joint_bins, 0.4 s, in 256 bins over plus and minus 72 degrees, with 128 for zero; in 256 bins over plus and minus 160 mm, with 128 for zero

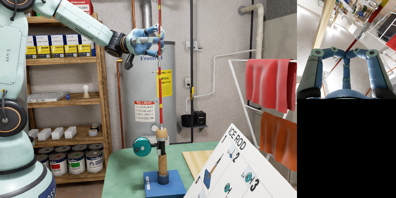R joints -21 1 116 -98 80 32, 493 -73 1370, 56 -83 -1, 83 56 -1, 2, tips 0 -13 132, 6 4 132, -6 3 132. Torso joints 305. Base. Camera 374 -742 1319, 11 98 -19, 99 -11 -4

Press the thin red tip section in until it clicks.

127 143 107 141 151 122 0 128 128 128 128 128 128 128 128 128 128 128 128 128
